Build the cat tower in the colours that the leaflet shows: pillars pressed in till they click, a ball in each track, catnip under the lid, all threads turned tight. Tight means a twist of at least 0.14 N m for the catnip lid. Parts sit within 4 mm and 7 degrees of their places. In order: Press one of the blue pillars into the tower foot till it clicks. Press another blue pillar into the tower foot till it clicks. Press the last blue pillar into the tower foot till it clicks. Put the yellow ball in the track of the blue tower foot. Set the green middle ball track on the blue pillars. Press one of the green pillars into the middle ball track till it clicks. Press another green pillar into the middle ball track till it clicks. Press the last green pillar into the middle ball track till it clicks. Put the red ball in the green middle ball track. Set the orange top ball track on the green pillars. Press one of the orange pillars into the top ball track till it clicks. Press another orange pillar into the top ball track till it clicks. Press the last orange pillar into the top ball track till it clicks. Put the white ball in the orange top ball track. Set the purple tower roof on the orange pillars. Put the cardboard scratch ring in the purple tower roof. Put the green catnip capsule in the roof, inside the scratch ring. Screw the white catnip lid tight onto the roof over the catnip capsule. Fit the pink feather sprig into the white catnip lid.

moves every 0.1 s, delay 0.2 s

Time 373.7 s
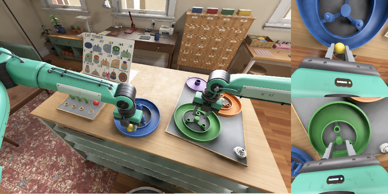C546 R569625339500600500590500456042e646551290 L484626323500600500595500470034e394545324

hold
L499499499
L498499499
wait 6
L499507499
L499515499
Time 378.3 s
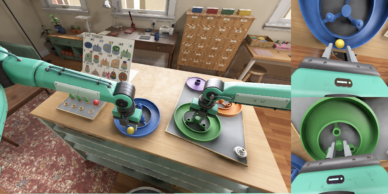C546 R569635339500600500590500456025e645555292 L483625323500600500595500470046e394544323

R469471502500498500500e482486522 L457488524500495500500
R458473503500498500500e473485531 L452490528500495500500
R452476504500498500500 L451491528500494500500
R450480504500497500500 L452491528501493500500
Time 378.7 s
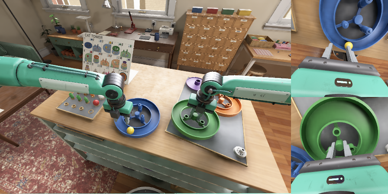C546 R562626340500600500590500457025e641551296 L471620330500600500597500474046e382542316

R449482504500496500500 L452492527501493500493
R448484504501497500500 L453492528500493501500e478500478
R448485504501497501500e457491531 L452493528500492501500e483498480
R448487504500496501500e455491528 L453494528500492500500
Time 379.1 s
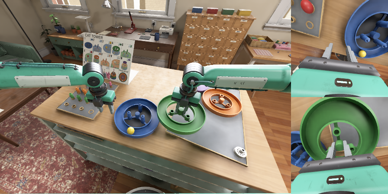C546 R542618342500600499592499461025e628547310 L452617342501600500599499483040e368543304

R448488504500496501500 L453494528501492500500
R447490504500497500500 L453495528501492501500
R448492504500497500500 L453495528500492501500
R450494504 L453496527500493501500
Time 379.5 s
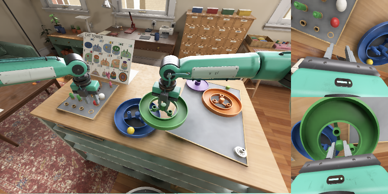C546 R520613344500600500594500465025e610543322 L432614355501600500600499494039e361543296

R454497503501498501500 L453496527500493500500e496501495
R461502502501498501500 L454497528501493500500e499500499
R471506501 L454498528501493501500e501502502
R484509501 L455501527500494501500e503503504
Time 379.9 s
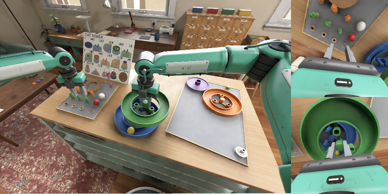C546 R499611346500600500595500468025e590543329 L413613367501600500600499505039e358544292

R494509501 L458503525500495501500
R500506500 L467508520501496501500
R502501499500499500500 L478514514
R502499498 L489515507501499501500
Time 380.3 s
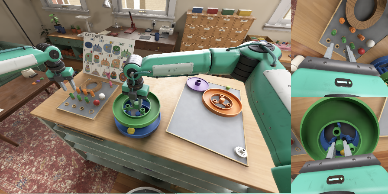C546 R491615347500600500595500469025e582545332 L394614379501600500599499514039e359545293

L496513502
L500507499
L501501499500500500500
L502498499
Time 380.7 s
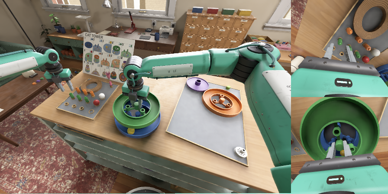C546 R491616347500600500595500470025e582546332 L387620383500600500599500516039e359548294

hold
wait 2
R502498499 L502498498
R503498499 L503498498
hold
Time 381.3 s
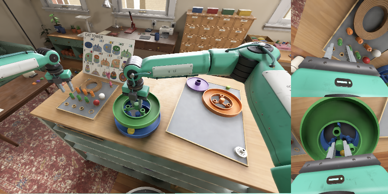C546 R491616347500600500595500470025e582546332 L387621383500600500599500516039e360549295

hold
hold
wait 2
L501498499
hold
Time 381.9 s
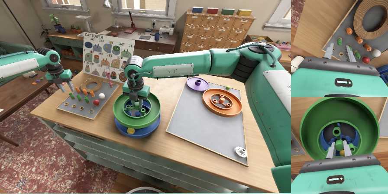C546 R491615347500600500595500470025e582545332 L388620383500600500599500516039e359548295

hold
R501505499500501500500
R501510500
R501512500500501500500
R501509500
R501508499
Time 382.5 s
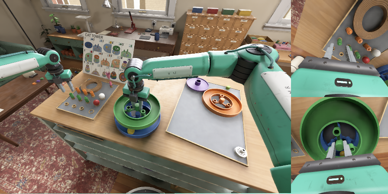C546 R491619347500600500595500469025e582547332 L388620383500600500599500516039e360548295

R501507499
R501504499
hold
hold
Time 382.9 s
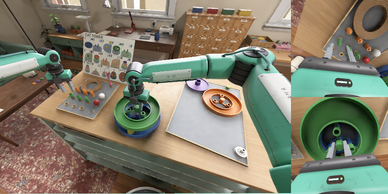C546 R491622347500600500595500469025e582549332 L388620383500600500599500516039e359548295

R501499499
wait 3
R501499499500500500514 L501507499
L501516499500499500500
L501522499
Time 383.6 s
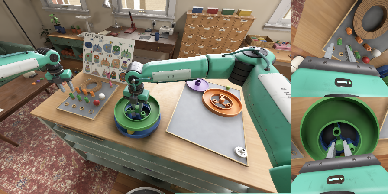C546 R491622347500600500595500469025e582549332 L388620383500600500599500516039e360548295

L501521499
L501516499
R501498499 L501510498500500500461
R501491499
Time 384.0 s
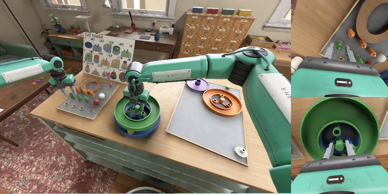C546 R491622347500600500595500469039e582549332 L388630383500600500598500517039e360552296

R501484499 L501500499
R501483498
R501486499
R501492499
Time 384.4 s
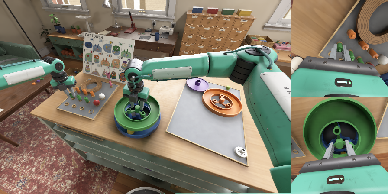C546 R491618347500600500595500469039e582548332 L388632383501600500598499517018e360553296

hold
hold
R512494501 L501492499
R525489504500501501500 L502483499
